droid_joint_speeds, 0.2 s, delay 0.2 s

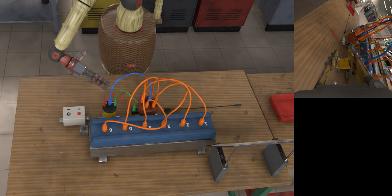R joints 49 5 74 56 51 84 -18, 499 -216 967, 35 79 -51, 67 17 72, 38. Torso joints 218. Base. Camera 1589 -351 2262, -59 21 -78, 20 97 11

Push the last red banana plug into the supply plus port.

[-0.31, -0.43, 0.16, 0.13, -0.41, -0.20, -1.04, 0.71, 0.000, 0.000, 0.000, 0.00]
